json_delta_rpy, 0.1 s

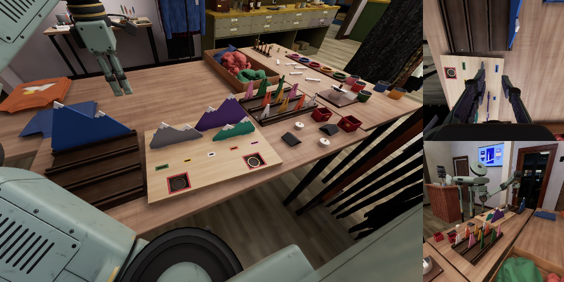R 706 41 1102, 0 0 -100, 100 -3 0, 33. Base. Camera 229 -31 1309, 63 -27 -73, -39 -92 0

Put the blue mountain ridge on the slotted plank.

{"arm": {"position": {"x": 7.8, "y": 23.0, "z": 1.2}, "rotation": {"roll": 0.2, "pitch": -0.1, "yaw": 0.9}}}
